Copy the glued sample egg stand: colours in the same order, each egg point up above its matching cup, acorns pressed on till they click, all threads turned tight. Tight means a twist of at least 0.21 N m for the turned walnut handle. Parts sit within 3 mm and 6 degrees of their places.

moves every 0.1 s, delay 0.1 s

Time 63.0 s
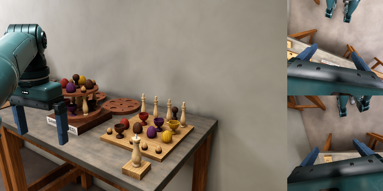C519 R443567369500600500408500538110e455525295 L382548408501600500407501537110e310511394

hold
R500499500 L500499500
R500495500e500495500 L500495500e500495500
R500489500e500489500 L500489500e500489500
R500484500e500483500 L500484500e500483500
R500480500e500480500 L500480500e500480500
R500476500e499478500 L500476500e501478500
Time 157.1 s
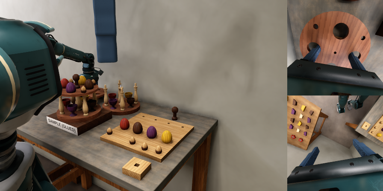C519 R489512328500600500487500599110e432471280 L419609584500600500442500419085e383531521

L514450491
L521454486
L528459482500499500500e500499500
L534465479
L538471476
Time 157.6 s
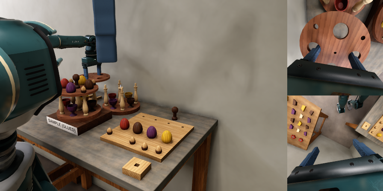C519 R489512327500600500487500599110e432470280 L430584577500600501443500418085e381529520

L541477474
L542482473
L544488472
L545494471
L544502471500499500500
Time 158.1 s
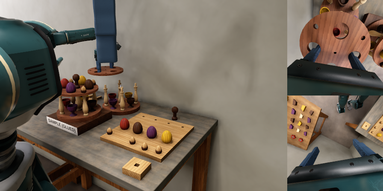C519 R489512328500600500487500599110e432470280 L452574563500600500443500418085e391527523

L541509473
L531518480
L519525488
L508525495
L502520499500500499500
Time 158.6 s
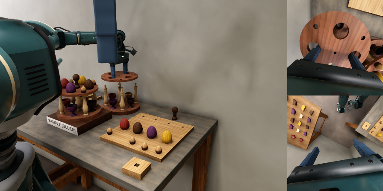C519 R489512327500600500487500599110e432470280 L469583552499600500444500417085e399526525

L500510500
hold
hold
hold
hold
L500503499
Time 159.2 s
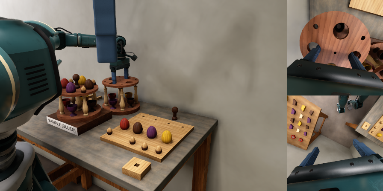C519 R489512328500600500487500599110e432470280 L469587552500600500444500417085e399526525

L499507499
L499509499
L500508500
hold
L500501500
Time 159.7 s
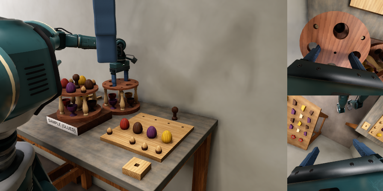C519 R489512328500600500487500599110e432470280 L469590552500600500444500417085e399526525

hold
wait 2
L500503500
L500506500
L500508500
L500507500500500500517
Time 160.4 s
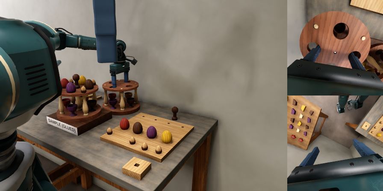C519 R489512328500600500487500599110e432470280 L469593552500600500444500417085e399526525

L500504500
hold
L500501500
hold
hold
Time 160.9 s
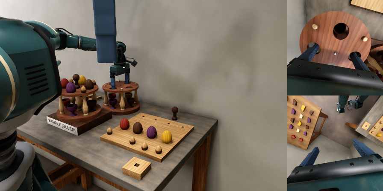C519 R489512327500600500487500599110e432470280 L469594552500600500444500417102e400526525

hold
L500489500
L502478499
L511472493500497500500
L523472487500494500492
L530479484500489500500
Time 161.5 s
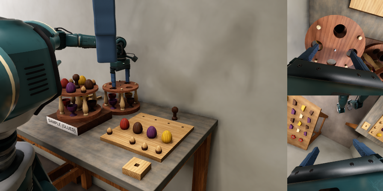C519 R489512327500600500487500599110e432470280 L472585550500600500446500416102e402526525

L532488483500485500487
L531494483500483500500
Re501500500 L530497483500482500491e527495499
L529499484500482500500
L528499485500482499492
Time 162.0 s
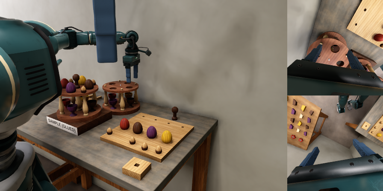C519 R489512328500600500487500599110e432470280 L488580541500600500473500404077e417524525

L526502485500482500500
L526502486500482500491
L526502486500482500500
L526502486500482499492
L525503486500482499500
